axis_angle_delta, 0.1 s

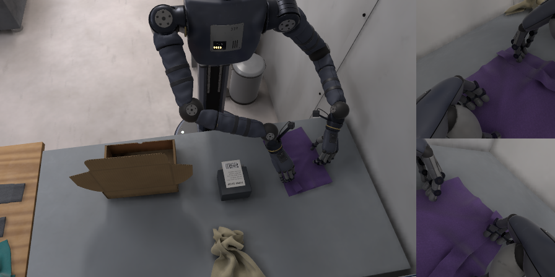R 517 212 16, -3 13 -99, 90 43 3, 70, tips 15 4 124, 21 89 125, 3 90 125, -13 90 122, -27 90 109. L 470 365 18, 3 -29 -96, -99 12 -7, 52, tips 15 -13 124, 21 -80 125, 4 -80 125, -13 -81 121, -27 -83 110. Base. Camera 986 -212 1196, -49 9 -87, 14 99 3

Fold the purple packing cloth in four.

right position: 0.0 0.1 0.0; gripper: 7.0; thumb: 0.0 0.0 0.0; index: 0.0 0.0 0.0; middle: 0.1 -0.1 0.1; ring: 0.0 0.0 0.0; little: 0.0 0.2 0.0
left position: 0.0 0.1 -0.3; rotation: 0.13 -0.90 -0.41 0.1; gripper: 5.3; thumb: -0.2 0.1 0.0; index: 0.0 0.0 0.0; middle: 0.0 0.0 0.0; ring: 0.0 0.0 0.0; little: 0.0 0.0 0.0
base: 0.0 0.0 0.0
